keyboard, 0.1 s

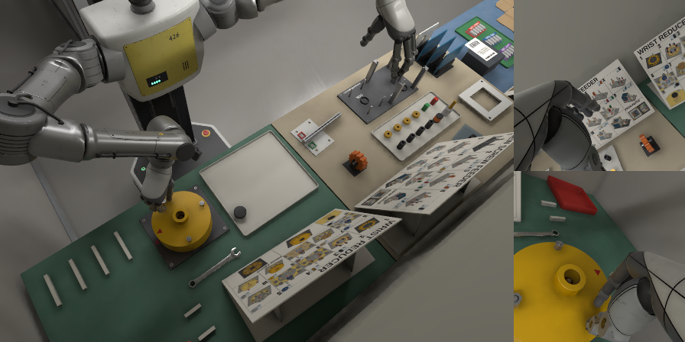R -226 941 382, 0 100 0, -36 0 -93, 8, tips 16 33 134, 17 66 136, 7 47 80, -11 43 71. L 334 620 655, 0 100 0, -60 0 80, 104, tips 9 10 133, 25 -112 135, 7 -113 135, -11 -113 131. Base. Camera 1025, 4 88 46, 100 -4 0

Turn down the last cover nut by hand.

R> a8 w5 x4
